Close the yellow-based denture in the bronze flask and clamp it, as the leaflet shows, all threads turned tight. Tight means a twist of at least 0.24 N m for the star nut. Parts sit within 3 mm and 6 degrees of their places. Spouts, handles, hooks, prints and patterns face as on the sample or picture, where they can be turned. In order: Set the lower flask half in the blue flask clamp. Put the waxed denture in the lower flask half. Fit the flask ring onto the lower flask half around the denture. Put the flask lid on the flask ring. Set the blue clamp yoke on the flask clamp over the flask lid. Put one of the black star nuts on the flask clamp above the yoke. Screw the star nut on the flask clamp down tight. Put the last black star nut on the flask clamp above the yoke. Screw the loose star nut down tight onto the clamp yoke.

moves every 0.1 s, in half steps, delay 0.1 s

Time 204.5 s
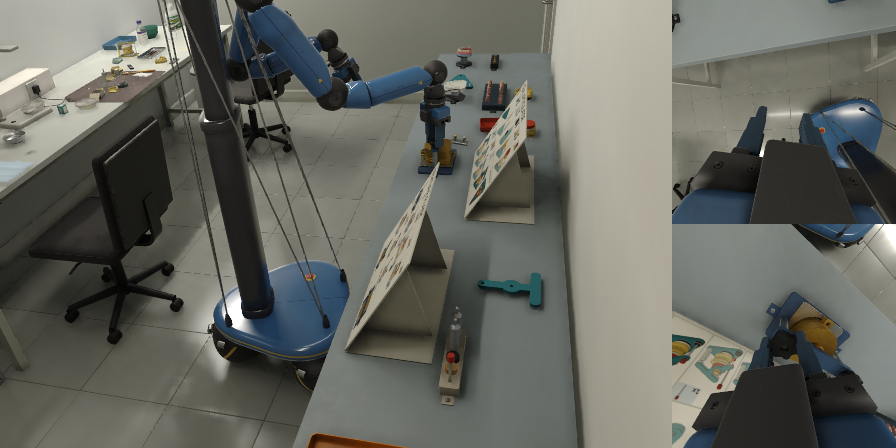C533 R558719695500600500449500586037e481662674 L502705774542591502452524416048e399667769

hold
hold
hold
R500500500500454500500
R500500500500410500500
R500498500500396500500
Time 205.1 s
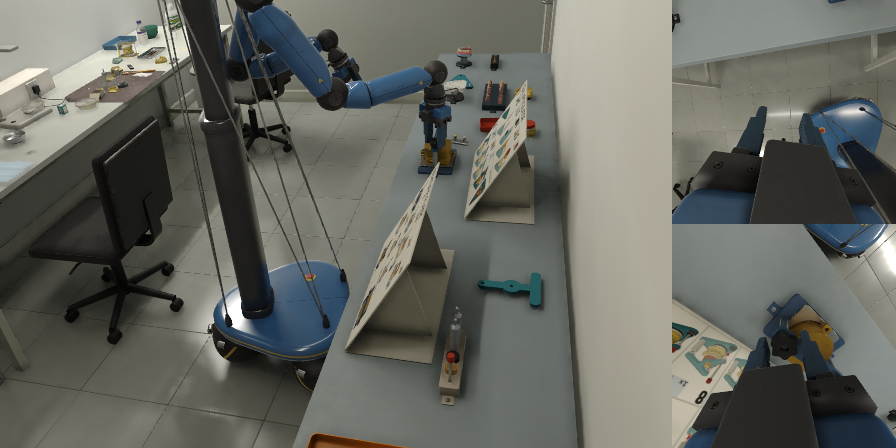C533 R558719695500600500430500572045e481662674 L502705774542591502452524416048e399667769

R500498500500394500500
R500500500500394500500
R498500501500394500500
R498500501500394500500
R500500500500394500500
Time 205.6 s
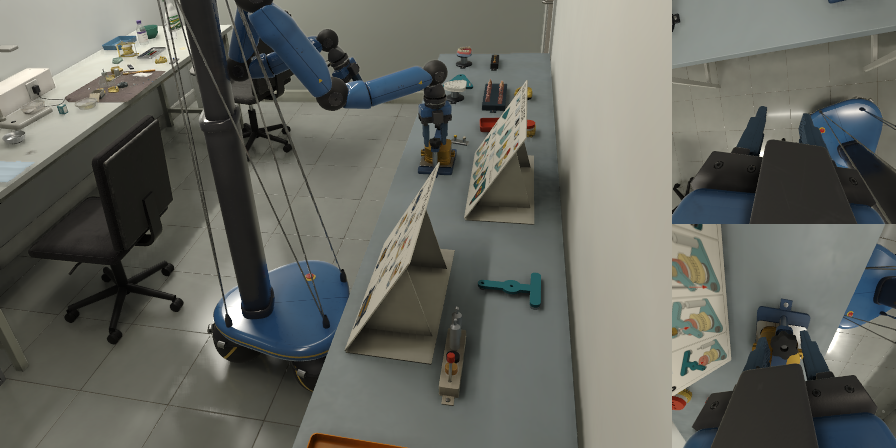C533 R558719695500600500400500490045e481662675 L502705774542591502452524416048e399667769

R499500498500394500500
R499498498500394500500
R500500500500394500500
R500500500500396500500
R500500500500394500500
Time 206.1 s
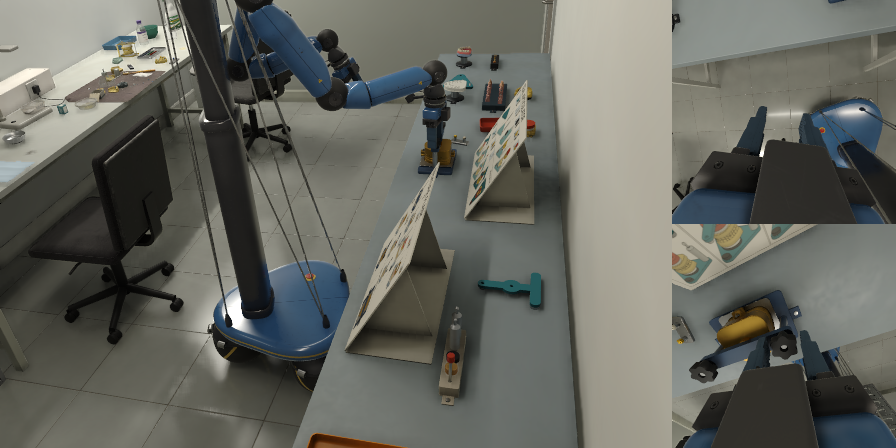C533 R558719695500600500465500406045e481662674 L502705774542591502452524416048e399667769

R500500500500394500500
R500500500500394500500
R500498500500394500500
R500498500500394500500
R500500500500394500500
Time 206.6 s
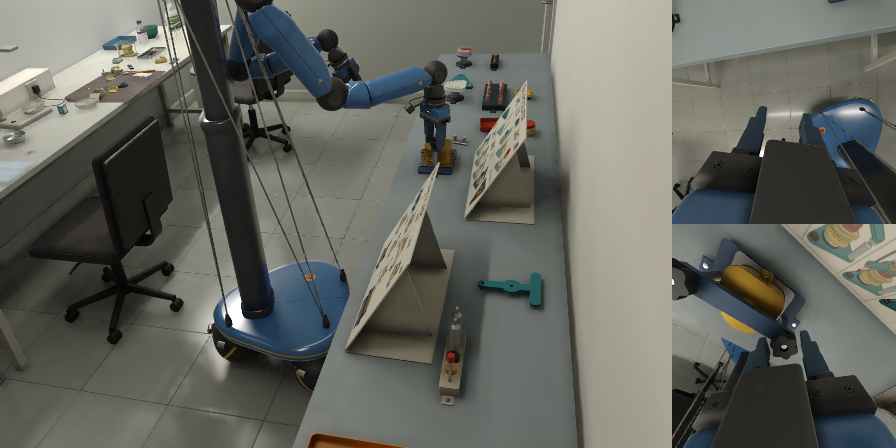C533 R558719695500600500560500420045e481662674 L502705774542591502452524416048e399667769

R500500500498396501500
R500498500500394500500
R498498501500394500500
R498500501500394500500
R500500500500394500500
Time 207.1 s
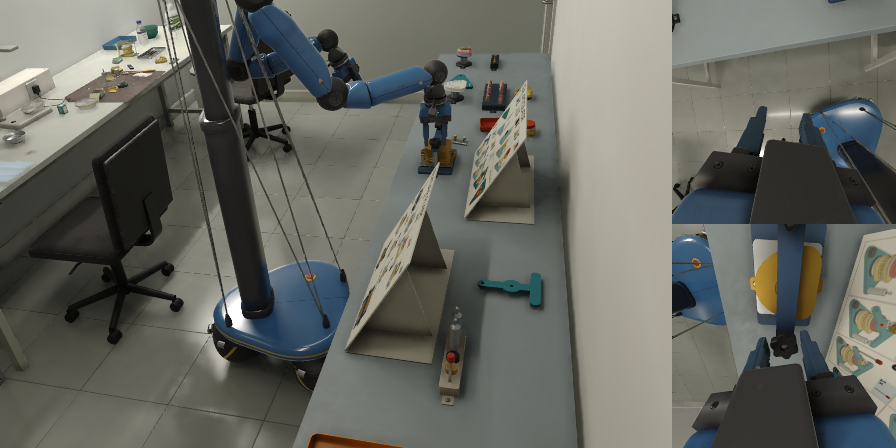C533 R558719695500600500600500508045e481662674 L502705774542591502452524416048e399667769

R500500500500394500500
R500500500500394500500
R500500500500402500500
R500498500500440500500
R500498500500478500500
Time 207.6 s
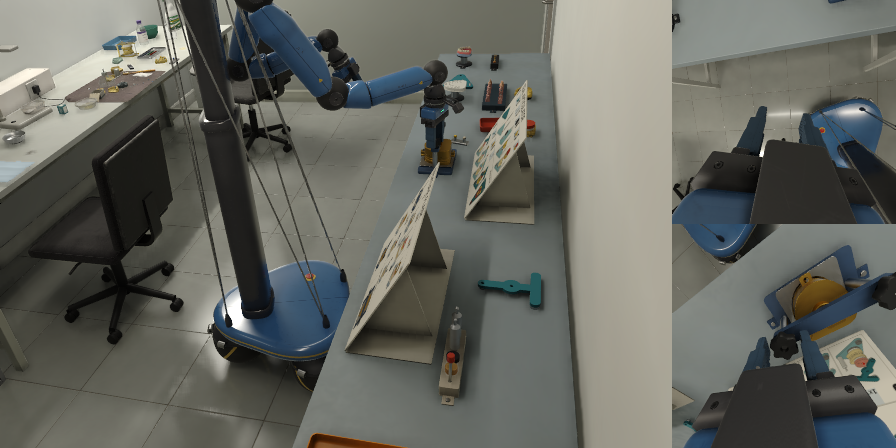C533 R558719695500600500552500585045e481662675 L502705774542591502452524416048e399667769

hold
R500500500502500499484
hold
hold
hold
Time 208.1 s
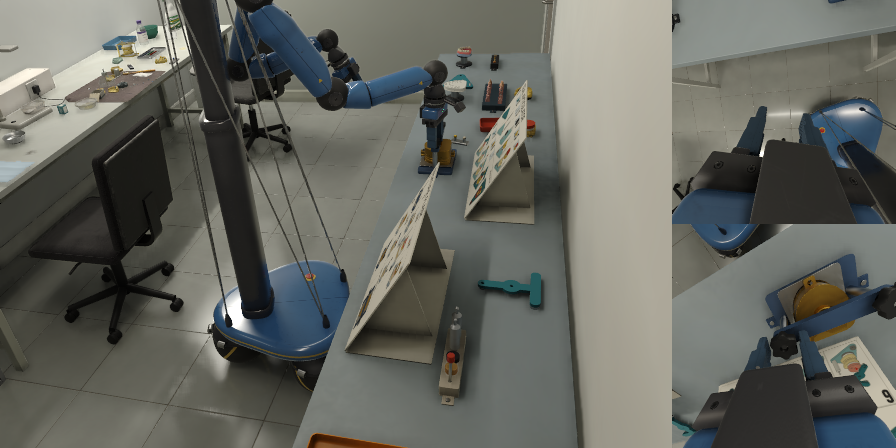C533 R558719695500600500549500587036e481662674 L502705774542591502452524416048e399667769

hold
hold
R500500500500502500493
R500500500500502500504
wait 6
R500500500500544500500
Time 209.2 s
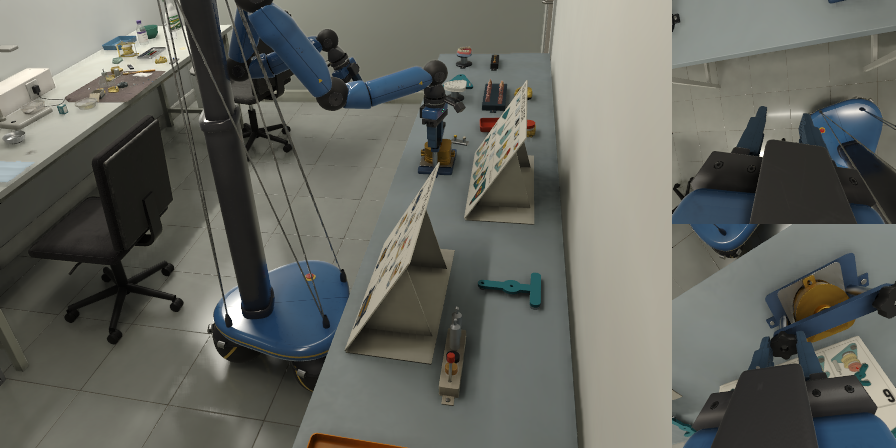C533 R558719695500600500549500587035e481662674 L502705774542591502452524416048e399667769

R500500500500588500500
R500500500498604501500
R500500500498606501500
R500500500500606500500
R500500500500606500500
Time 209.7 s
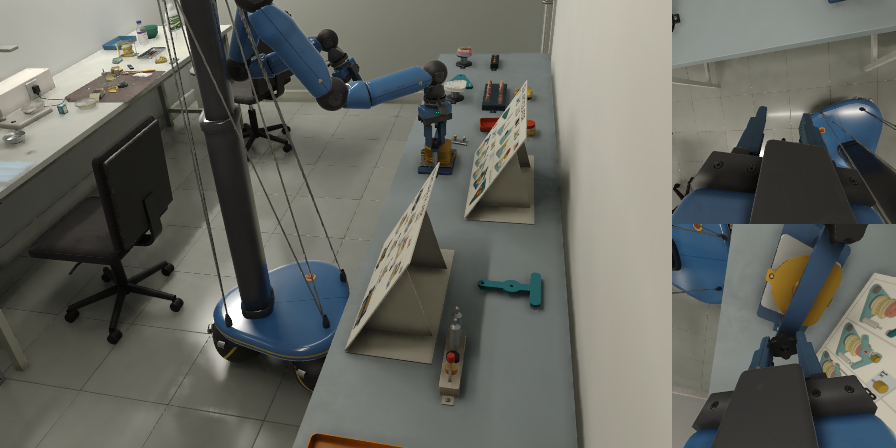C533 R558719695500600500598500522035e481662674 L502705774542591502452524416048e399667769

R499500498500606500500
R500500500500606500500
R500500500500606500500
R500500500500606500500
R500500500500606500500
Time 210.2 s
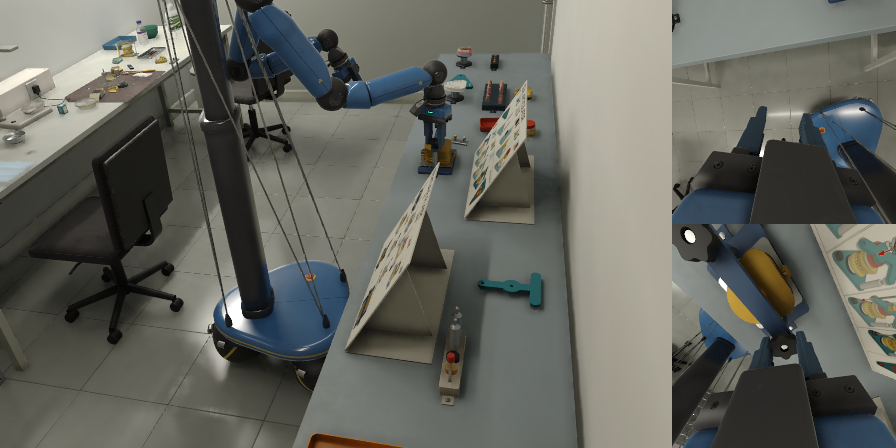C533 R558719695500600500571500429035e481662674 L502705774542591502452524416048e399667769

R500500500500606500500
R500500500500606500500
R500500500500606500500
R500500500500606500500
R500500500500606500500
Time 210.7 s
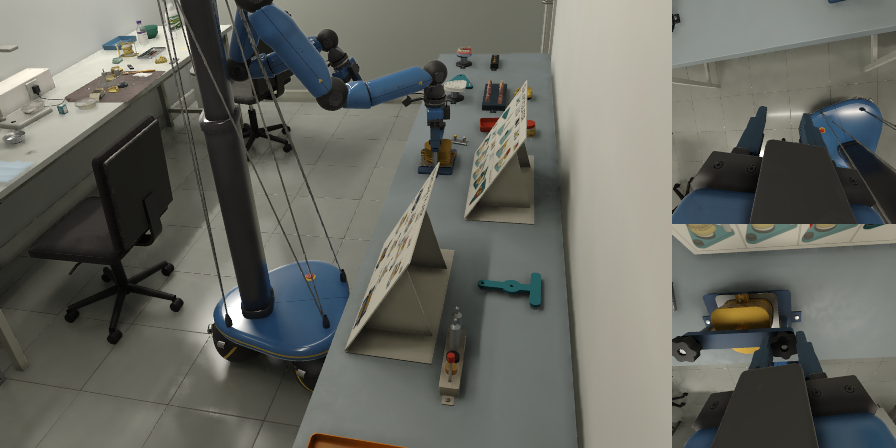C533 R558719695500600500478500402035e481662675 L502705774542591502452524416048e399667769

R500500500500606500500
R500500500500606500500
R500500500500606500500
R500500500500606500500
R500500500500606500500
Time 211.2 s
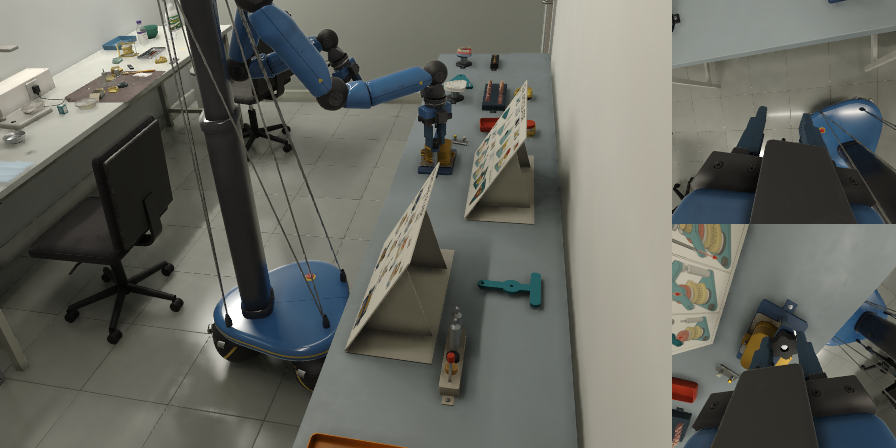C533 R558719695500600500406500466035e481662675 L502705774542591502452524416048e399667769

R500500500500604500500
R500500500500604500500
R500500500500606500500
R500500500500606500500
R500500500500600500510
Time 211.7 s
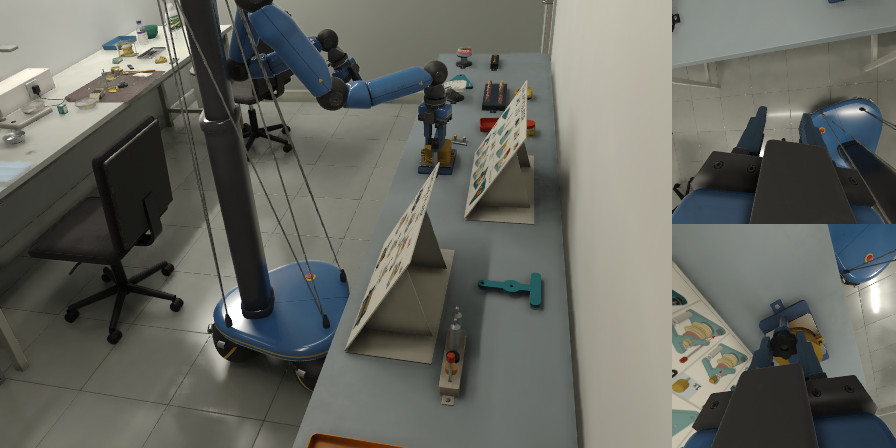C533 R558719695500600500421500561035e481662675 L502705774542591502452524416048e399667769

R500500500500562500500
hold
hold
R500500500500500500500
hold
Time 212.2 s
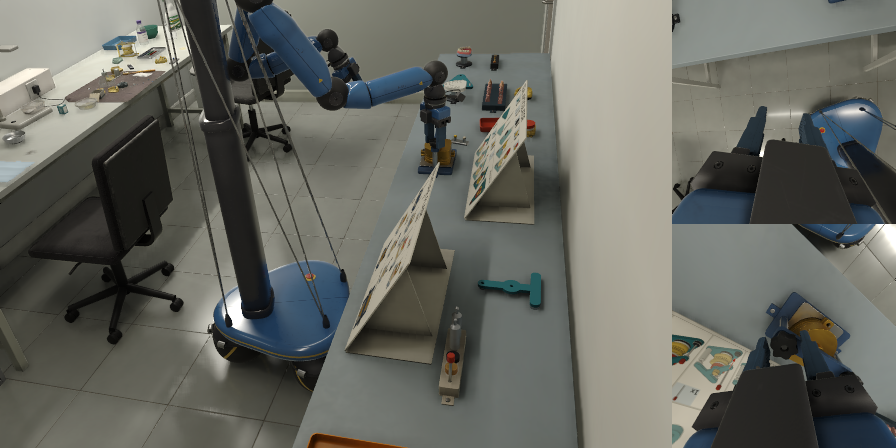C533 R558719695500600500449500586045e481662674 L502705774542591502452524416048e399667769

hold
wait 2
R500498500500456500500
R500498500500410500500
R500500500500396500500
R500500500500394500500
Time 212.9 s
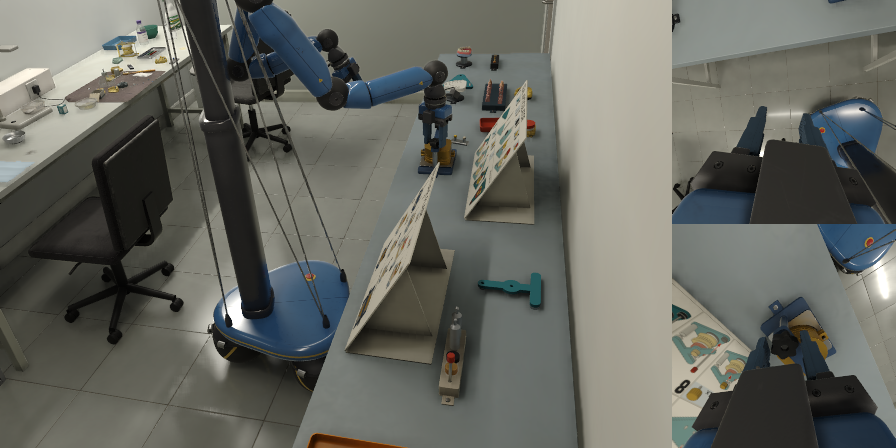C533 R558719695500600500424500565045e481662675 L502705774542591502452524416048e399667769

R498500501500394500500
R498500501500394500500
R499500498500394500500
R500498500500394500500
R500498500500394500500
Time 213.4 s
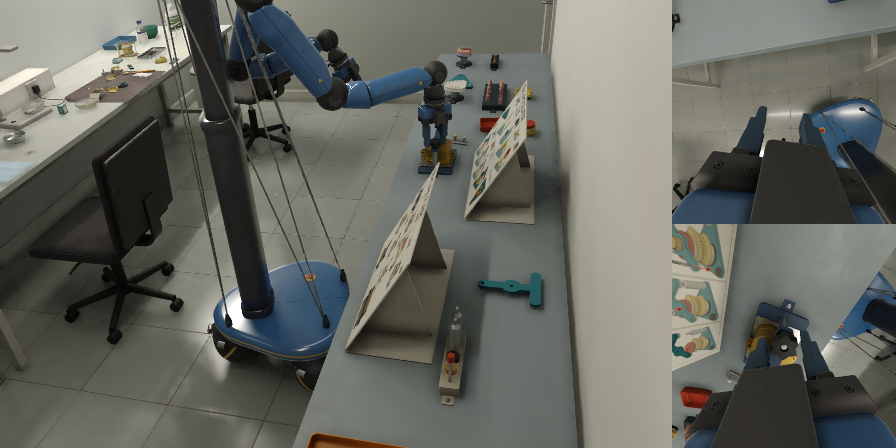C533 R558719694500600500408500461045e481662675 L502705774542591502452524416048e399667769

R500500500500394500500
R500500500500394500500
R500500500500394500500
R500500500500396500500
R499500498500394500500
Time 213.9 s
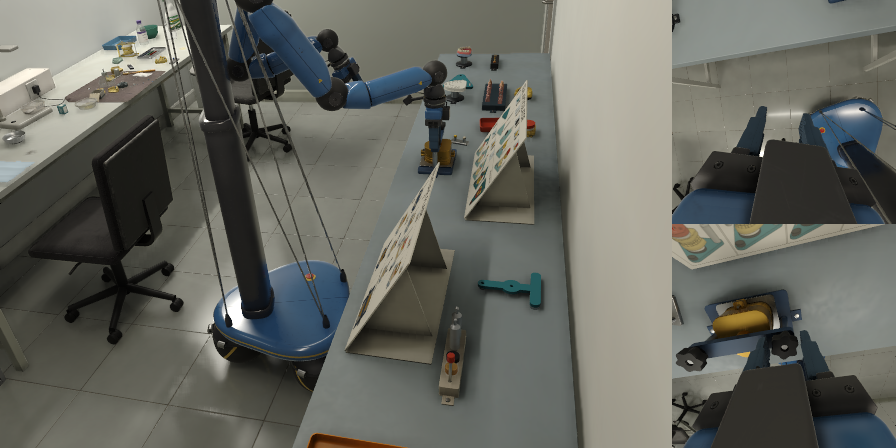C533 R558719695500600500484500401045e481662675 L502705774542591502452524416048e399667769

R499500498500394500500
R500500500500394500500
R500498500500394500500
R500498500498394501500
R500500500498394501500
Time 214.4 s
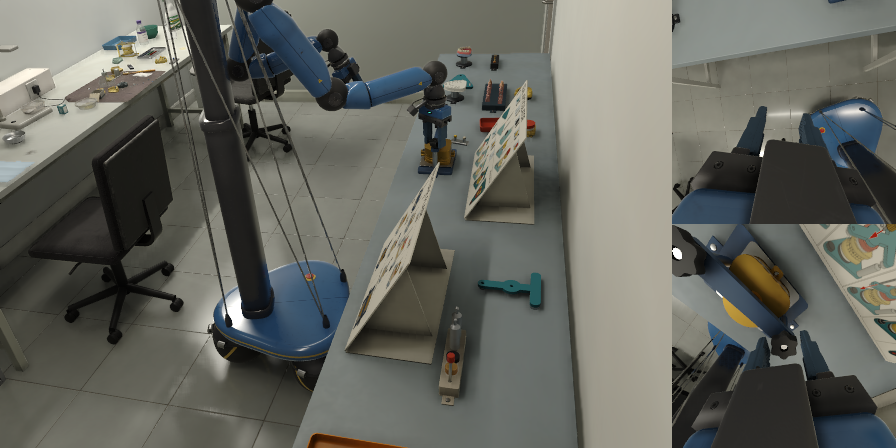C533 R558719694500600500575500434045e481662674 L502705774542591502452524416048e399667769

R498500501500394500500
R500498500500394500500
R500500500500394500500
R500500500500394500500
R500500500500394500500
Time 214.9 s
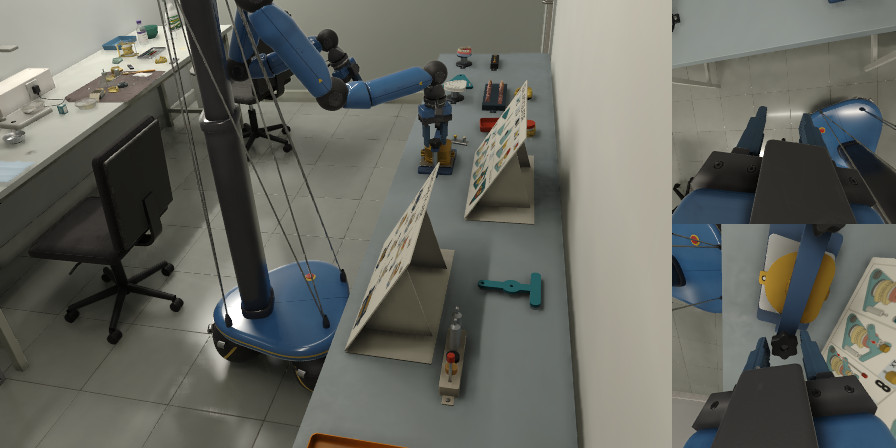C533 R558719694500600500596500528045e481662674 L502705774542591502452524416048e399667769

R500498500500396500500
R500498500500402500500
R500500500500438500500
hold
hold
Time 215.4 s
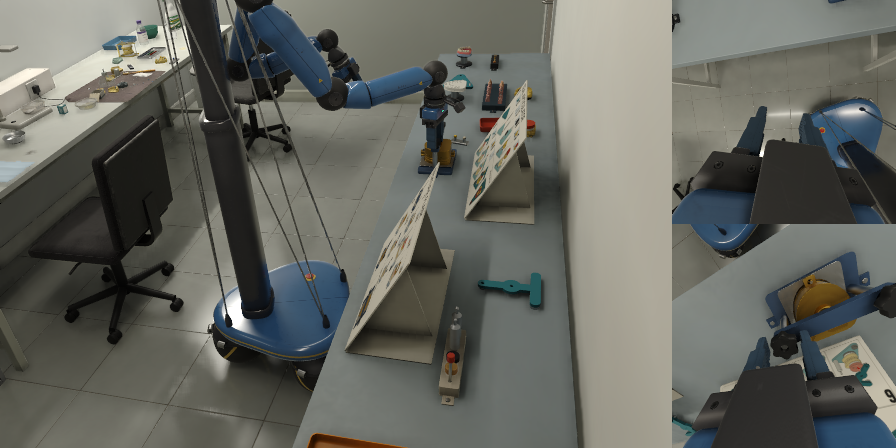C533 R558719694500600500549500587045e481662674 L502705774542591502452524416048e399667769

R500498500500500500478
hold
hold
hold
hold
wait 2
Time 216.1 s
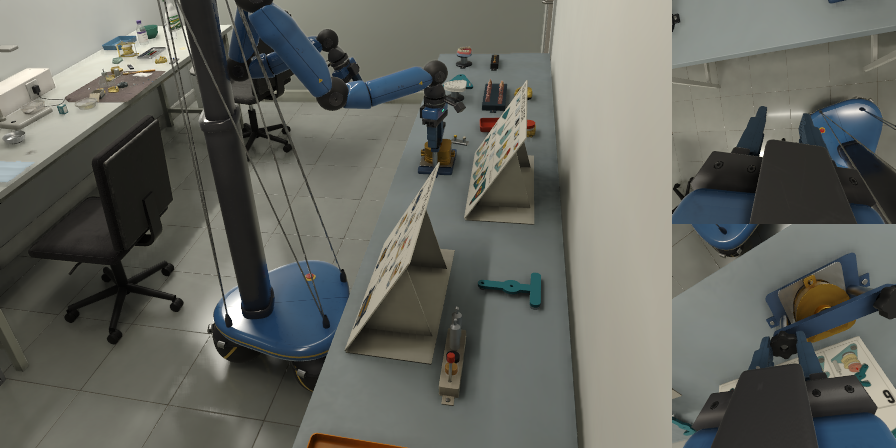C533 R558719695500600500549500587034e481662674 L502705774542591502452524416048e399667769

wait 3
R497500499
hold
hold
R497500499500544500500
R497500499500588500500
R497500499500604500500
R497500499500606500500
R497500499500608500500
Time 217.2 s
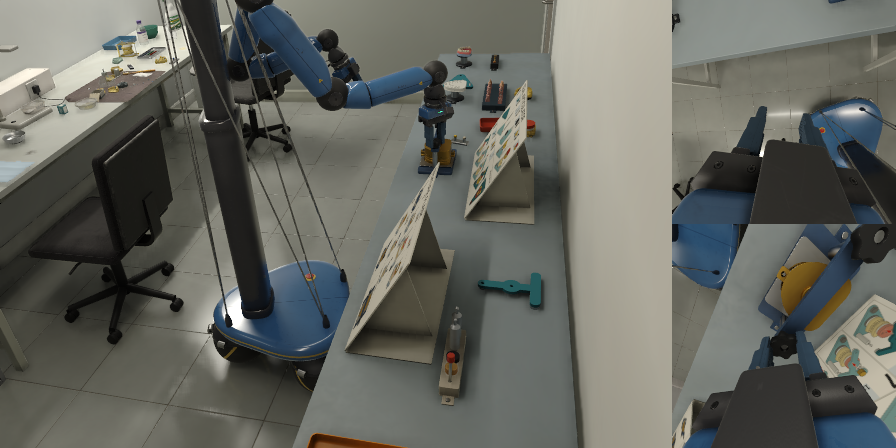C533 R558719694500600500590500543034e481662674 L502705774542591502452524416048e399667769

R497500499500608500500
R497500499500606500500
R499500498500606500500
R499500498500606500500
R499500498500606500500
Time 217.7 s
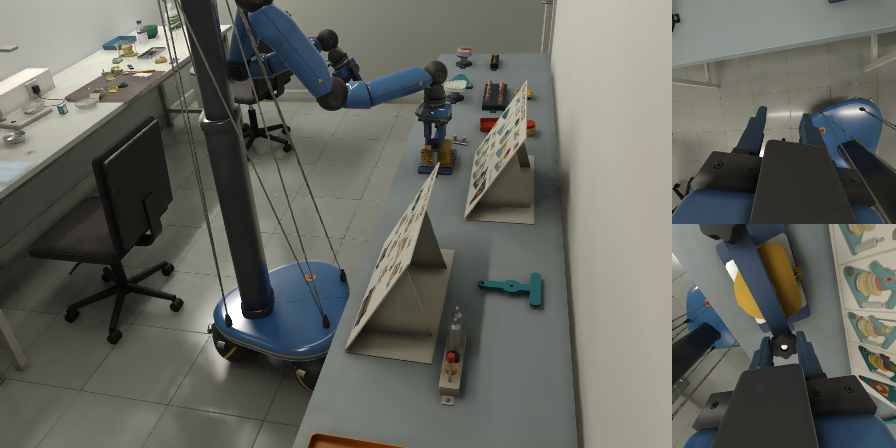C533 R558719695500600500585500447034e481662674 L502705774542591502452524416048e399667769

R499500498500606500500
R499500498500606500500
R499500498500606500500
R499500498500606500500
R499500498500606500500
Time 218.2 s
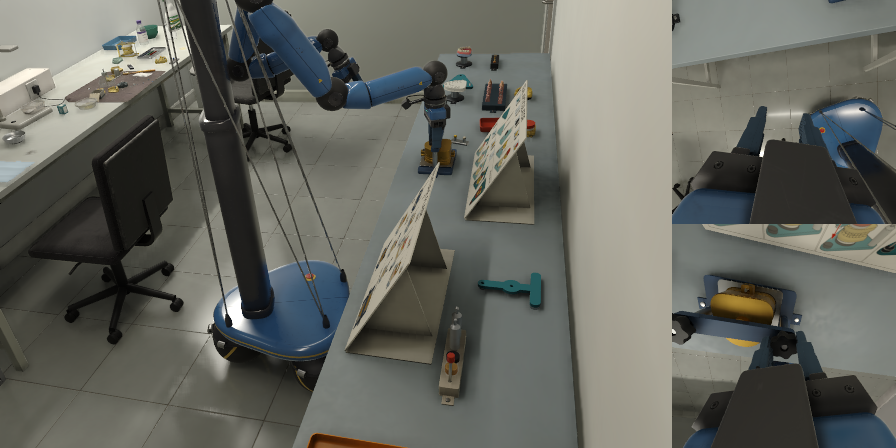C533 R558719695500600500501500400034e481662674 L502705774542591501452524416048e399667769

R499500498500604500500
R499500498500604500500
R499500498500606500500
R499500498500606500500
R499500498500606500500
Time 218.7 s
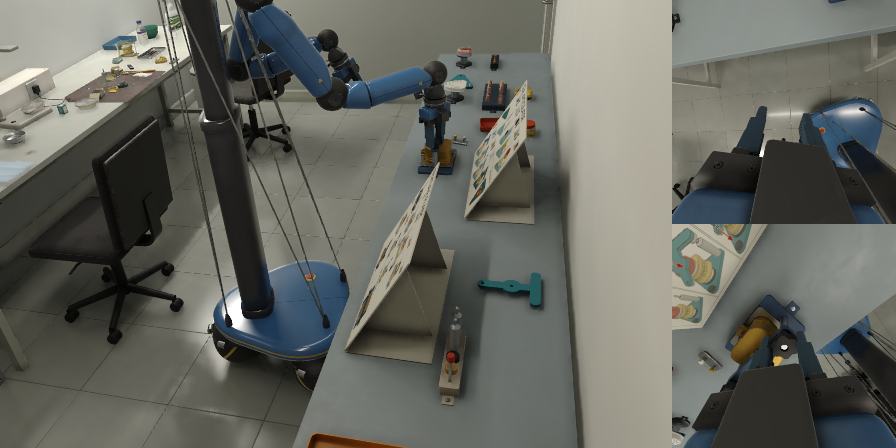C533 R558720695500600500416500445034e481662674 L502705774542591501452524416048e399667769

R499500496500606500500
R499500496500606500500
R499500496500606500500
R499500496500602500500
R499500496500584500500
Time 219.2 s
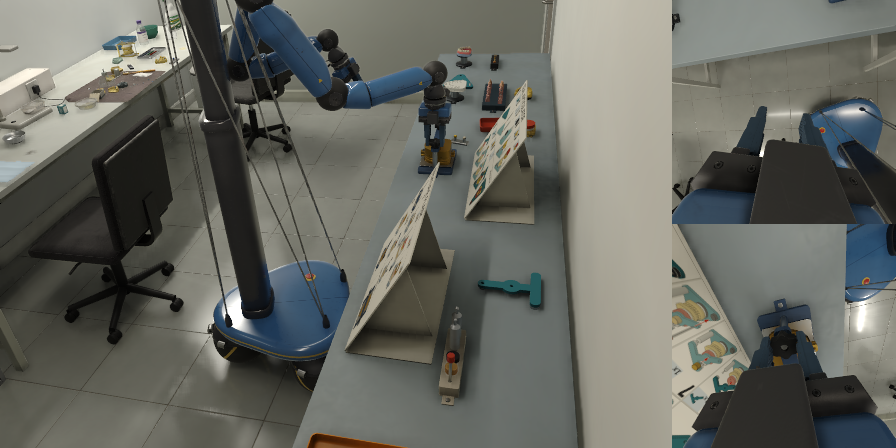C533 R558720695500600500405500531034e481662674 L502705774542591501452524416048e399667769

R499500498500564500500
R500500500500538500500
hold
hold
R503500501500504500514
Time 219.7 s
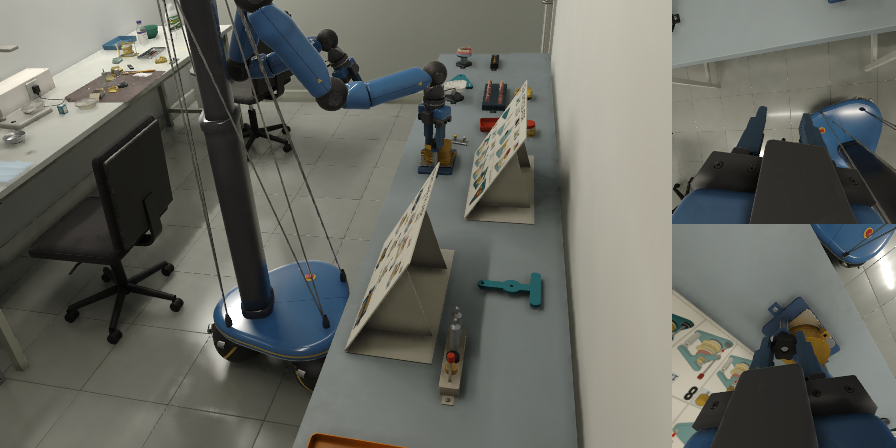C533 R558720694500600500429500571034e481662674 L502705774542591502452524416048e399667769

hold
hold
hold
R500500500
hold
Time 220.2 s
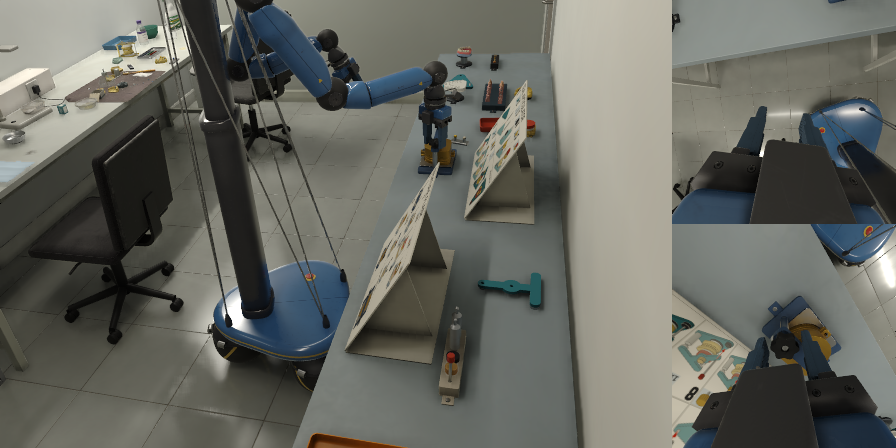C533 R558720694500600500430500572048e481662674 L502705774542591502452524416048e399667769

R498496501
R498480501
R500464500
R500464500
R500470500
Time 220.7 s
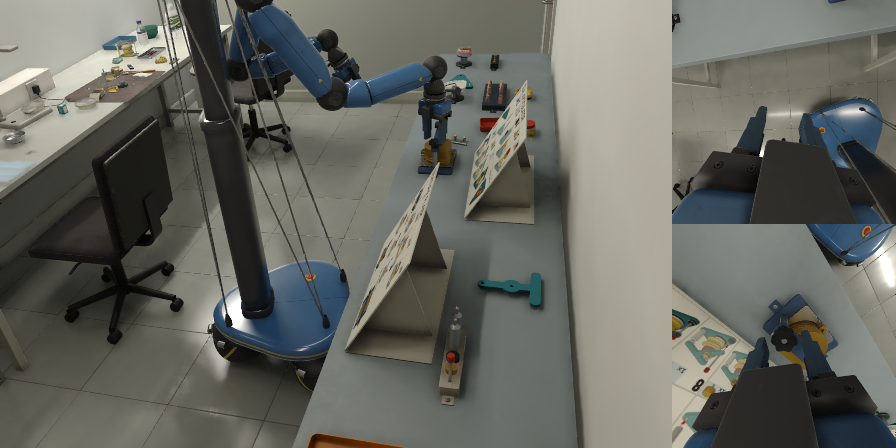C533 R558715694500600500431500572048e481662674 L502705774542591502452524416048e399667769

R500482500
hold
hold
R478498487498490494540
R455496472496482491540
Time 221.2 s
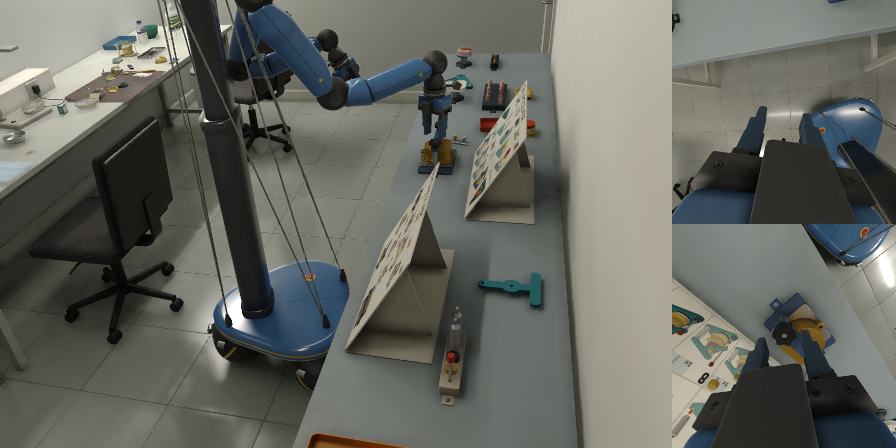C533 R558711694501600500430501571048e481662675 L502705774542591502452524416048e399667769

R439494463495476487540
R431492460494472485540
R429492459492472486531
R429492459492472486500
R431494458493470488500
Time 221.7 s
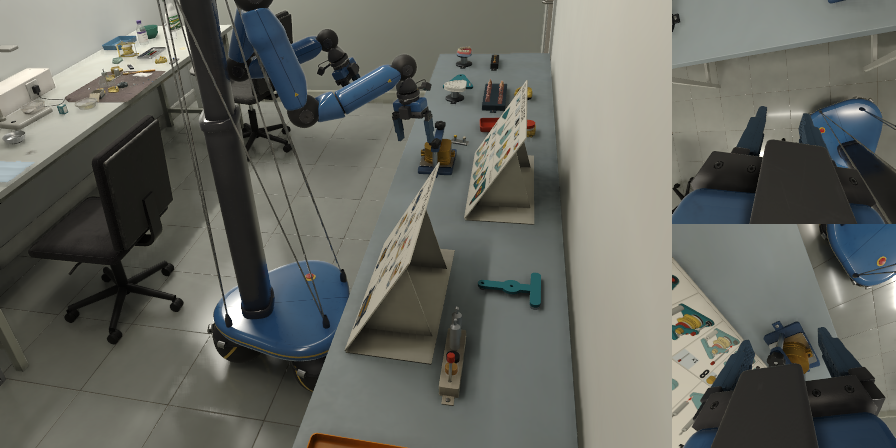C533 R540709684514599496416514552094e460671669 L502705774542591502452524416048e399667769

R431494458493470488500
R431492460494472485500
R429492460494472485500
R429492459492472486500
R429492460492472486500
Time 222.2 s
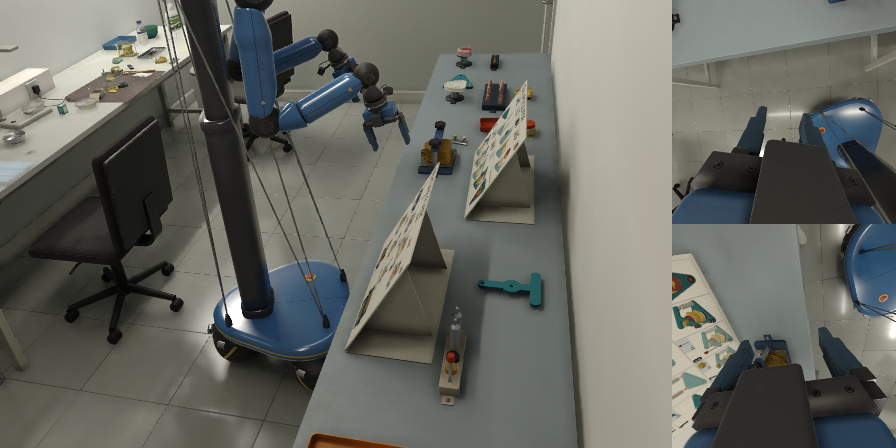C533 R521707672529596497408529526094e431674662 L502705774542591501452524416048e399667769

R435492463492474486500
R440492465495476487500
R453494473496480491500
R468496482496488495500
R485498493497494497500
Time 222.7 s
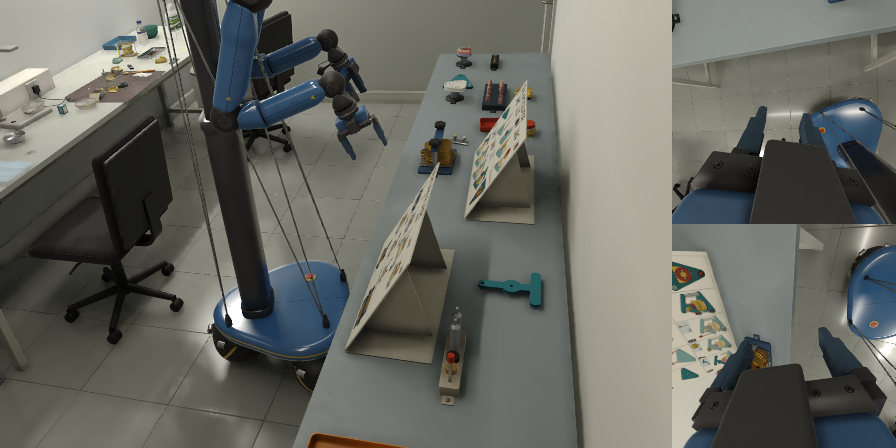C533 R505705663540591500409540503094e404668663 L502705774542591502452524416048e399667769

hold
hold
hold
hold
hold
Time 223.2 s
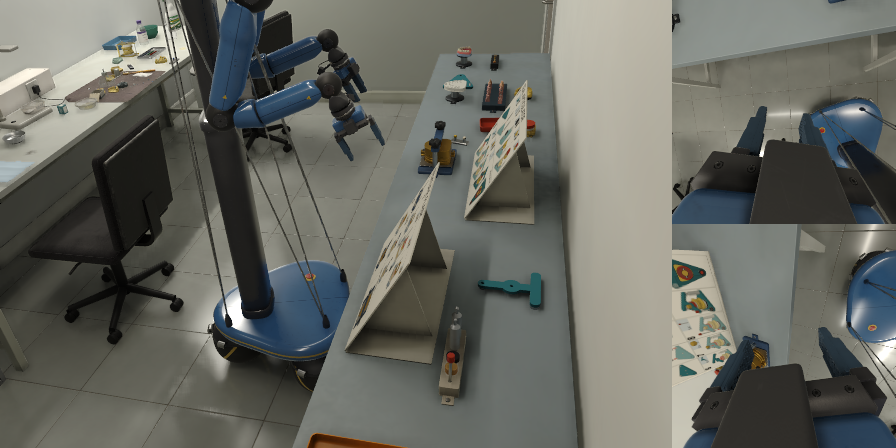C533 R504705663541591499409541501094e401667663 L502705774542591502452524416048e399667769

hold
hold
hold
hold
hold
hold
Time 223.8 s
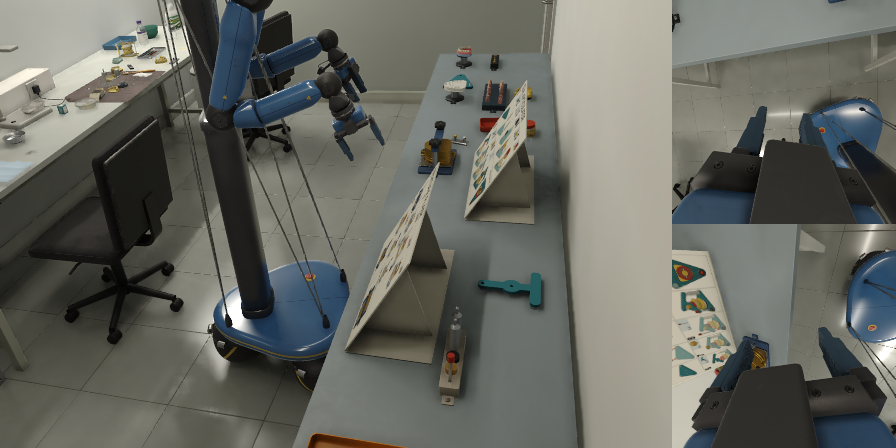C533 R504705663541591499409541501094e401667663 L502705774542591502452524416048e399667769

hold
hold
hold
hold
hold
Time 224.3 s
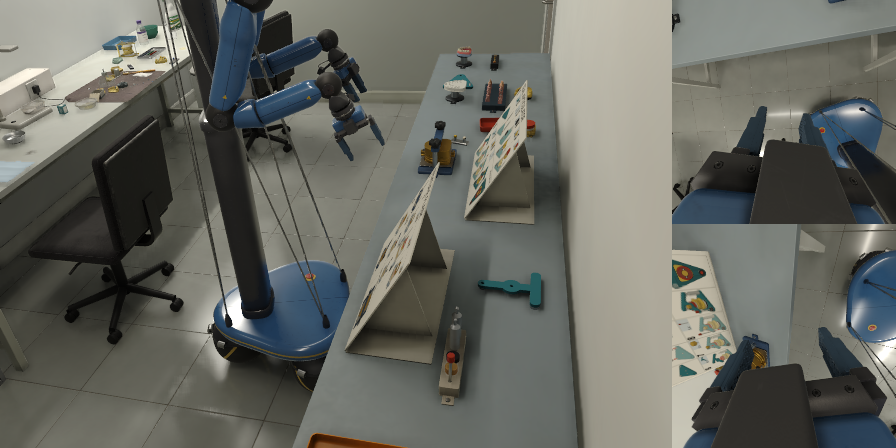C533 R504705663541591499409541501094e401667663 L502705774542591502452524416048e399667769

done
